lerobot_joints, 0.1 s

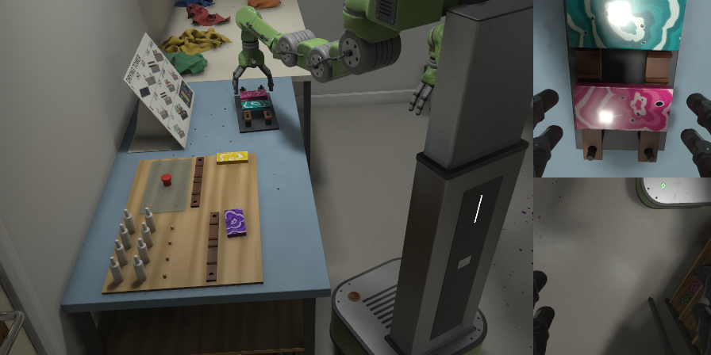R joints 24 -39 63 95 105 165 -9, 338 -311 22, 0 0 -100, 0 100 0, 126, tips 18 -74 147, 18 74 147, -18 74 147, -18 -74 147. L joints 2 60 12 26 137 122 25, 703 225 85, -1 1 -100, 35 93 0, 112, tips 18 64 147, 18 -64 147, -18 -64 147, -18 65 146. Torso joints 666. Base. Camera -830 936 887, 73 -35 -58, -47 -88 -5
{"right_j1.pos": 24.0, "right_j2.pos": -39.2, "right_j3.pos": 62.5, "right_j4.pos": 94.9, "right_j5.pos": 105.0, "right_j6.pos": 164.8, "right_j7.pos": -9.0, "right_grip.pos": 100, "right_thumb_x.pos": 18.4, "right_thumb_y.pos": -73.8, "right_thumb_z.pos": 146.7, "right_index_x.pos": 18.4, "right_index_y.pos": 73.6, "right_index_z.pos": 146.7, "right_middle_x.pos": -18.4, "right_middle_y.pos": 73.6, "right_middle_z.pos": 146.7, "right_ring_x.pos": -18.4, "right_ring_y.pos": -73.6, "right_ring_z.pos": 146.7, "left_j1.pos": 2.3, "left_j2.pos": 60.1, "left_j3.pos": 12.3, "left_j4.pos": 25.6, "left_j5.pos": 137.4, "left_j6.pos": 122.0, "left_j7.pos": 24.8, "left_grip.pos": 89, "left_thumb_x.pos": 18.1, "left_thumb_y.pos": 64.5, "left_thumb_z.pos": 146.8, "left_index_x.pos": 18.4, "left_index_y.pos": -63.9, "left_index_z.pos": 147.1, "left_middle_x.pos": -18.4, "left_middle_y.pos": -64.2, "left_middle_z.pos": 147.2, "left_ring_x.pos": -18.4, "left_ring_y.pos": 64.9, "left_ring_z.pos": 146.4, "t1.pos": 666.0, "forward.pos": 0.0, "left.pos": 0.0, "turn_left.pos": 0.0}

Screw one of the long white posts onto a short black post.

{"right_j1.pos": 24.0, "right_j2.pos": -39.2, "right_j3.pos": 62.5, "right_j4.pos": 95.0, "right_j5.pos": 105.0, "right_j6.pos": 164.8, "right_j7.pos": -9.0, "right_grip.pos": 100, "right_thumb_x.pos": 18.4, "right_thumb_y.pos": -73.8, "right_thumb_z.pos": 146.7, "right_index_x.pos": 18.4, "right_index_y.pos": 73.6, "right_index_z.pos": 146.7, "right_middle_x.pos": -18.4, "right_middle_y.pos": 73.6, "right_middle_z.pos": 146.7, "right_ring_x.pos": -18.4, "right_ring_y.pos": -73.6, "right_ring_z.pos": 146.7, "left_j1.pos": 2.9, "left_j2.pos": 58.2, "left_j3.pos": 15.3, "left_j4.pos": 26.2, "left_j5.pos": 136.1, "left_j6.pos": 124.9, "left_j7.pos": 23.5, "left_grip.pos": 85, "left_thumb_x.pos": 18.1, "left_thumb_y.pos": 59.5, "left_thumb_z.pos": 145.8, "left_index_x.pos": 18.4, "left_index_y.pos": -61.9, "left_index_z.pos": 146.1, "left_middle_x.pos": -18.4, "left_middle_y.pos": -63.2, "left_middle_z.pos": 146.2, "left_ring_x.pos": -18.4, "left_ring_y.pos": 61.9, "left_ring_z.pos": 146.4, "t1.pos": 666.0, "forward.pos": -0.1, "left.pos": -0.1, "turn_left.pos": 0.0}
